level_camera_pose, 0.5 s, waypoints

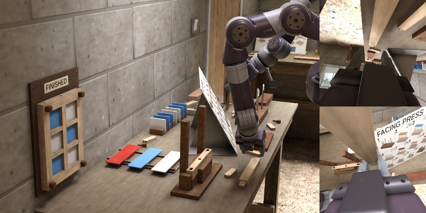R 259 423 1756, -68 69 27, 37 -1 93, 29. L 340 634 1672, 25 74 62, -93 0 37, 56. Base. Camera 710, 0 27 96, 100 -1 0
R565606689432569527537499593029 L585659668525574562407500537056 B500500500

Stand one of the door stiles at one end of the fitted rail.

R565605689432568527537499593019 L585673668525574562407500537056
